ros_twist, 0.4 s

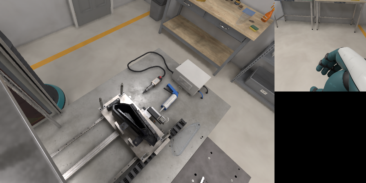R 284 -401 120, 55 -25 -80, -27 -96 11, 34, tips 15 22 124, 21 72 125, 4 72 125, -12 73 122, -27 75 109. Base. Camera 1292 78 1182, -27 44 -86, 73 67 11

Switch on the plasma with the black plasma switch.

twist: {linear: {x: 0.000, y: 0.000, z: 0.000}, angular: {x: 0.00, y: 0.00, z: 0.00}}
gripper: {position: 0.036}
thumb: {thumb_x: 0.000, thumb_y: 0.000, thumb_z: 0.000}
index: {index_x: 0.000, index_y: 0.000, index_z: 0.000}
middle: {middle_x: 0.000, middle_y: 0.000, middle_z: 0.000}
ring: {ring_x: 0.000, ring_y: 0.000, ring_z: 0.000}
little: {little_x: 0.000, little_y: 0.000, little_z: 0.000}
cmd_vel: {linear: {x: 0.074, y: 0.181}, angular: {z: 0.026}}
